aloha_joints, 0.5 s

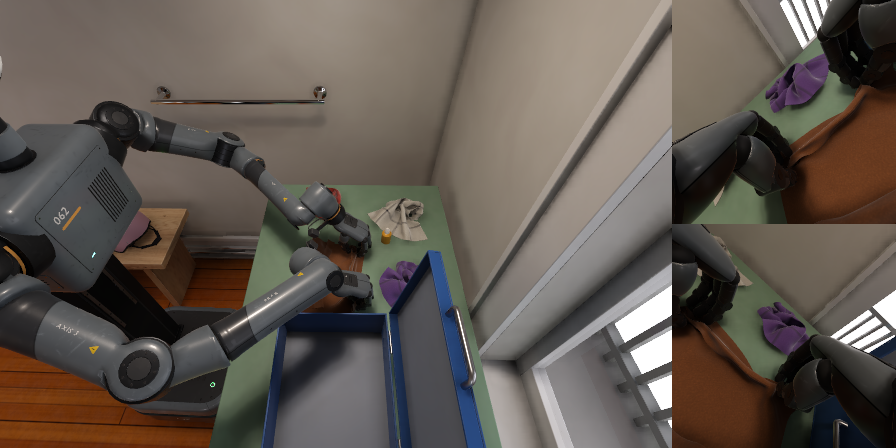R joints 62 32 -60 66 -137 56 -136, 681 -25 30, 2 0 -100, 99 12 2, 0, tips 17 45 120, 24 57 124, 6 55 124, -13 51 121. L joints 42 38 -52 86 30 -58 47, 679 139 17, 1 0 -100, -99 13 -1, 16, tips 16 -27 124, 25 -61 125, 6 -59 125, -14 -59 121. Torso joints 617. Base. Camera 666 -450 825, -5 65 -76, 100 5 -2
[0.726, 0.669, -0.904, 1.498, 0.516, -1.015, 0.818, 0.17, 0.016, -0.027, 0.124, 0.025, -0.061, 0.125, 0.006, -0.059, 0.125, -0.014, -0.059, 0.121, 1.074, 0.552, -1.046, 1.155, -2.397, 0.976, -2.366, 0.00, 0.017, 0.045, 0.120, 0.024, 0.057, 0.124, 0.006, 0.055, 0.124, -0.013, 0.051, 0.121, 0.617, 0.000, 0.000, 0.000]

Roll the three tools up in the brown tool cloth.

[0.711, 0.673, -0.906, 1.508, 0.504, -1.011, 0.826, 0.00, 0.017, -0.039, 0.124, 0.023, -0.051, 0.125, 0.006, -0.048, 0.125, -0.013, -0.048, 0.121, 1.076, 0.547, -1.046, 1.146, -2.395, 0.974, -2.370, 0.00, 0.020, 0.059, 0.114, 0.023, 0.043, 0.119, 0.006, 0.049, 0.121, -0.013, 0.052, 0.121, 0.617, 0.000, 0.000, 0.000]
